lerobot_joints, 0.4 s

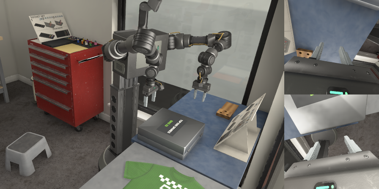R joints 117 10 -122 144 -53 -4 19, 322 -138 188, 0 0 -100, 27 -96 0, 80. L joints 105 31 -116 123 -68 1 105, 439 217 162, 0 0 -100, -96 -27 -1, 50. Torso joints 774. Base. Camera 1278 -1064 916, -66 60 -45, 64 76 7
{"right_j1.pos": 116.8, "right_j2.pos": 10.0, "right_j3.pos": -121.9, "right_j4.pos": 143.8, "right_j5.pos": -53.3, "right_j6.pos": -3.8, "right_j7.pos": 19.2, "right_grip.pos": 73, "left_j1.pos": 105.0, "left_j2.pos": 31.0, "left_j3.pos": -115.7, "left_j4.pos": 123.1, "left_j5.pos": -68.3, "left_j6.pos": 1.0, "left_j7.pos": 105.2, "left_grip.pos": 46, "t1.pos": 773.7, "forward.pos": 0.0, "left.pos": 0.0, "turn_left.pos": 0.0}

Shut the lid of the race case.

{"done": true}
